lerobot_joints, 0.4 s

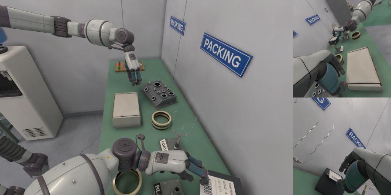R joints 66 23 -77 70 -35 -62 104, 947 -116 910, 74 -19 -64, 62 -16 76, 26, tips 22 35 153, 30 81 155, 5 82 154. L joints 59 63 -51 91 95 -61 -42, 686 386 968, -1 0 -100, -55 84 1, 26, tips 21 -35 153, 30 -81 155, 6 -82 154. Torso joints 542. Base. Camera 776 -308 1400, 0 78 -62, 100 2 2
{"right_j1.pos": 65.9, "right_j2.pos": 22.9, "right_j3.pos": -77.4, "right_j4.pos": 70.1, "right_j5.pos": -35.1, "right_j6.pos": -61.7, "right_j7.pos": 104.1, "right_grip.pos": 22, "right_thumb_x.pos": 21.6, "right_thumb_y.pos": 34.9, "right_thumb_z.pos": 153.3, "right_index_x.pos": 30.0, "right_index_y.pos": 81.0, "right_index_z.pos": 154.6, "right_middle_x.pos": 5.5, "right_middle_y.pos": 81.7, "right_middle_z.pos": 154.4, "left_j1.pos": 59.5, "left_j2.pos": 62.8, "left_j3.pos": -50.5, "left_j4.pos": 90.9, "left_j5.pos": 95.2, "left_j6.pos": -60.8, "left_j7.pos": -41.6, "left_grip.pos": 22, "left_thumb_x.pos": 21.4, "left_thumb_y.pos": -34.8, "left_thumb_z.pos": 153.5, "left_index_x.pos": 29.9, "left_index_y.pos": -81.2, "left_index_z.pos": 154.7, "left_middle_x.pos": 5.5, "left_middle_y.pos": -81.7, "left_middle_z.pos": 154.4, "t1.pos": 542.2, "forward.pos": 0.0, "left.pos": 0.0, "turn_left.pos": 0.0}

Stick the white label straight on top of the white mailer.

{"right_j1.pos": 66.3, "right_j2.pos": 20.4, "right_j3.pos": -78.4, "right_j4.pos": 63.0, "right_j5.pos": -37.1, "right_j6.pos": -58.6, "right_j7.pos": 108.2, "right_grip.pos": 22, "right_thumb_x.pos": 21.5, "right_thumb_y.pos": 35.7, "right_thumb_z.pos": 153.2, "right_index_x.pos": 30.1, "right_index_y.pos": 80.4, "right_index_z.pos": 154.6, "right_middle_x.pos": 5.4, "right_middle_y.pos": 81.7, "right_middle_z.pos": 154.4, "left_j1.pos": 59.5, "left_j2.pos": 62.8, "left_j3.pos": -50.5, "left_j4.pos": 90.8, "left_j5.pos": 95.2, "left_j6.pos": -60.8, "left_j7.pos": -41.6, "left_grip.pos": 22, "left_thumb_x.pos": 21.6, "left_thumb_y.pos": -34.7, "left_thumb_z.pos": 153.5, "left_index_x.pos": 29.9, "left_index_y.pos": -81.3, "left_index_z.pos": 154.6, "left_middle_x.pos": 5.5, "left_middle_y.pos": -81.7, "left_middle_z.pos": 154.4, "t1.pos": 542.3, "forward.pos": 0.1, "left.pos": 0.0, "turn_left.pos": 0.0}
